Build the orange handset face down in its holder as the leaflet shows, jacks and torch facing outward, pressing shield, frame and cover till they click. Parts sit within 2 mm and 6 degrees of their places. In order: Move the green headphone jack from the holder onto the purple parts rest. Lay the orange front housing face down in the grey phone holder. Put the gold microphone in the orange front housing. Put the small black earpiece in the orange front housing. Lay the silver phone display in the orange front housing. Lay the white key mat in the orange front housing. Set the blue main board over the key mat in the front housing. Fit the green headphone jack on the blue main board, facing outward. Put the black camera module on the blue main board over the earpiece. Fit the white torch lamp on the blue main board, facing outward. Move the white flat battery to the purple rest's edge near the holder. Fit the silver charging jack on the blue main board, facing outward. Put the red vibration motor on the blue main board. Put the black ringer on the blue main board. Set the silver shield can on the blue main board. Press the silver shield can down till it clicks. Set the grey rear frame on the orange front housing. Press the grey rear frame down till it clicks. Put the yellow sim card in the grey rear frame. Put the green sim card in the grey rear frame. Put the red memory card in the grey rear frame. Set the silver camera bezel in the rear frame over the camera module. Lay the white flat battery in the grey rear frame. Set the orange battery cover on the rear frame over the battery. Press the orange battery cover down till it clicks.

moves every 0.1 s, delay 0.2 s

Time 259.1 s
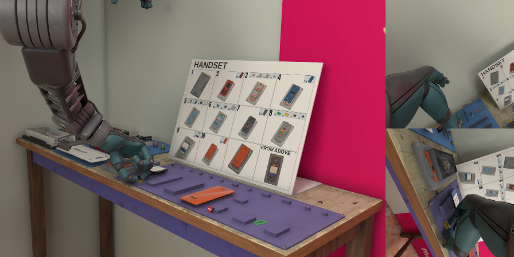C510 R469572480550580468560496580002t518534606i518559608m506544572r490541564e444484399 L453462549499600500428499430096t515512623i521394624m504394625r487393622e394409612

Rm500500497r500500497
R498500497
R498497497m500500497r500501497
R499490498
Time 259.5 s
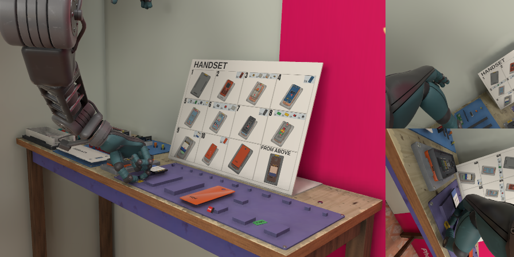C510 R469572480550580468560496580002t518534606i518558608m506544568r490541561e444484399 L453462549499600500428499430096t515512623i521394624m504394625r487393622e394409612

R501485500t500502499i501496497m500500497r500501498
R501489501i501497498m500501499r500501500
Rm500501501r500500501
Rm500500503r500500502
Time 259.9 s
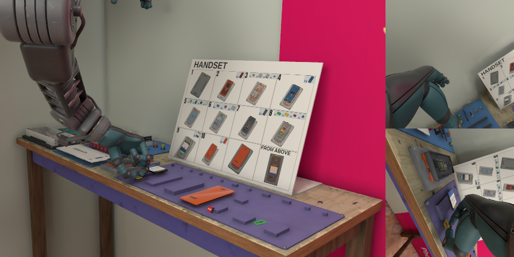C510 R469568480549581467560496580002t518534606i518558609m506544565r490542558e444483398 L453462549499600500428499430096t515512623i521394624m504394625r487393622e394409612

hold
R499499502
R496494513500502500500
R492488527500504500500
